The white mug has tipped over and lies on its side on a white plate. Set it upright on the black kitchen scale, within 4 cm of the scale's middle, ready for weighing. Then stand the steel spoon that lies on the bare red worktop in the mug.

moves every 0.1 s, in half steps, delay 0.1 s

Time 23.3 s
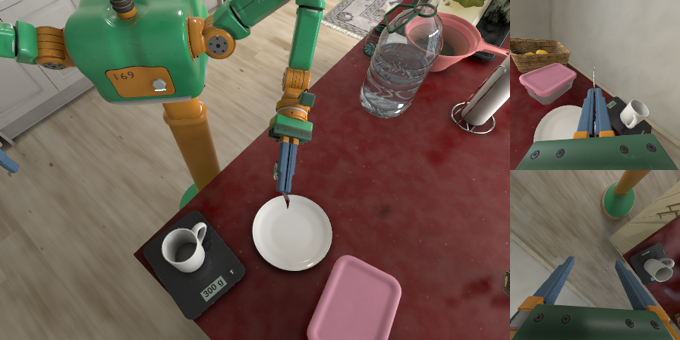C559 R373617323500600501600500506080e350571366 L508631313484529406407463504002e522574401

L401478452473528499500e537584465
L407478457476528499500
L431482468480520500500e525612494
L460488477486512499500e512628511
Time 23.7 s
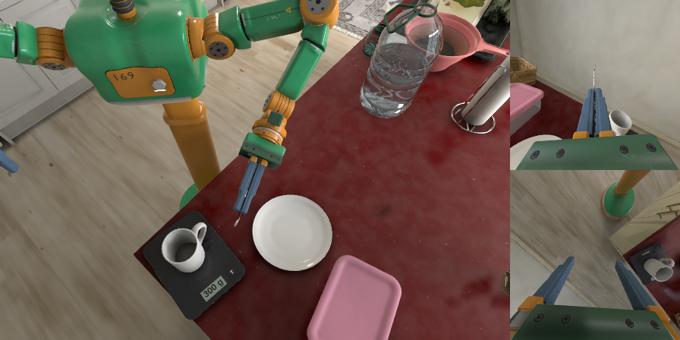C559 R373617323500600501600500506080e350571366 L487627302465513407410467529002e530591394

L460490483488512499500e500620507
L452488487487514500500
L443486482484516501500
L428486473482522501500
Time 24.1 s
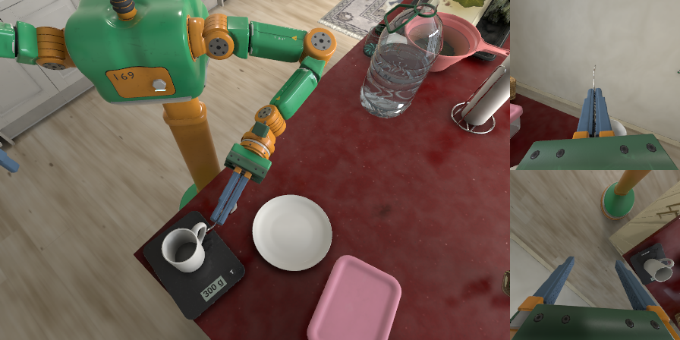C559 R373617323500600501600500506080e350571366 L478625297457504410413470540002e530614394

L417484470478526499500
L421482475476528499500
L429484484476528499500
L440486493476526499500
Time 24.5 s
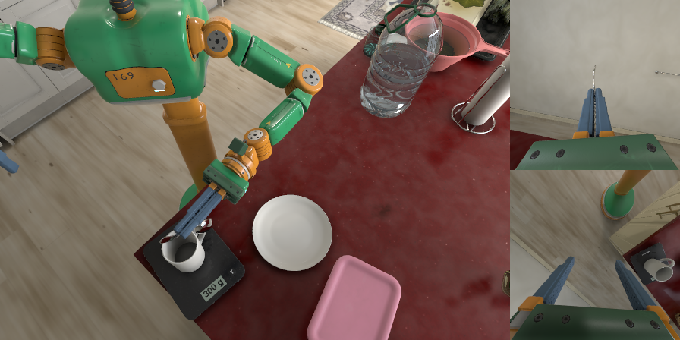C559 R372617322500600501600500506080e350571366 L462622291442491419422478559002e523630383

L451490498476526499500
L459494504477524500500
L468498509480522500500
L477504510483518500500
